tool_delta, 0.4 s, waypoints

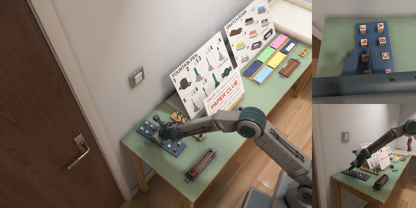R -113 1327 765, -54 73 42, 61 0 79, 23. Base. Camera 1389, -6 81 58, 100 7 0

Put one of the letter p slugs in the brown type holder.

R490501525500500500500
